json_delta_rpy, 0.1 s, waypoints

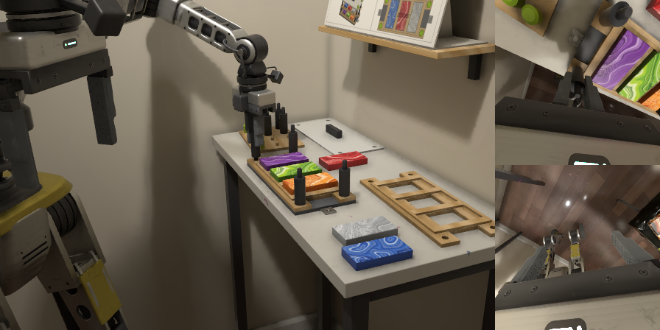R 348 -205 295, 0 0 -100, 0 -100 0, 110. L 271 488 69, 0 0 -100, 82 -57 0, 21. Base. Camera 701 -591 465, -36 86 -37, 93 37 -5

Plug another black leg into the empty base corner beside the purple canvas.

{"right": {"position": {"x": 0.2, "y": 0.7, "z": 0.2}}, "left": {"position": {"x": -0.4, "y": 0.1, "z": -6.4}, "rotation": {"roll": 0.5, "pitch": 0.0, "yaw": 0.0}, "grip": 0.10}}
